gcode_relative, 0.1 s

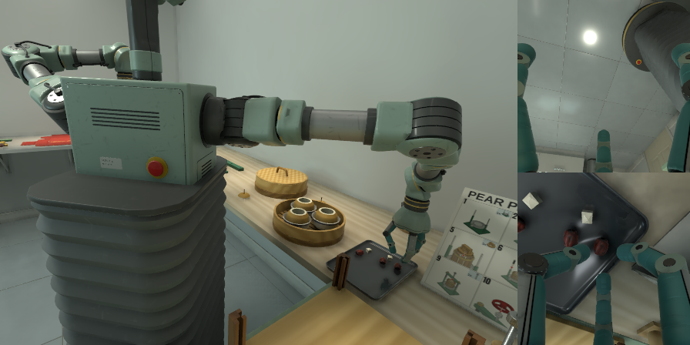R 157 -691 58, 0 0 -100, -64 -77 0, 34, tips 0 -25 146, 21 12 147, -22 12 147. L 376 298 351, 0 0 -100, 0 -100 0, 142, tips 0 82 147, 71 -41 147, -71 -41 147. Base. Camera -533 -336 490, 94 12 -30, 14 -99 5

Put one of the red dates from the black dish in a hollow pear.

T1 G91 G1 X-0.8 Y0.9 Z-7.3
